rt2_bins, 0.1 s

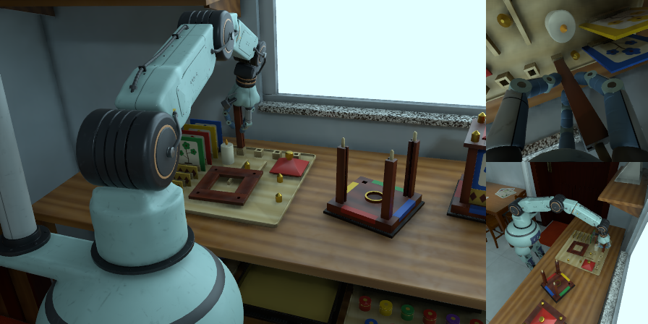R 718 126 104, 13 23 -96, 69 67 25, 21, tips 0 -18 146, 17 10 146, -15 9 146. Base. Camera -539 -408 660, 82 35 -45, 36 -93 -6

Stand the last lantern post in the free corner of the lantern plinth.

0 127 124 138 127 126 123 245 128 128 128 128 128 128 128 128 128 128 128 128
